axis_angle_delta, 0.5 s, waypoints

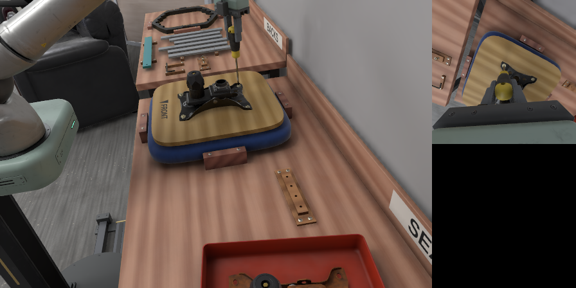R 648 308 255, 0 0 -100, 52 -86 0, 31. Base. Camera 492 -770 624, 4 81 -58, 99 -13 -11

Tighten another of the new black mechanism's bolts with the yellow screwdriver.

position: 0.0 0.2 -0.2; rotation: 0.00 -0.01 -1.00 63.6; gripper: 2.1
base: 0.0 0.0 0.0
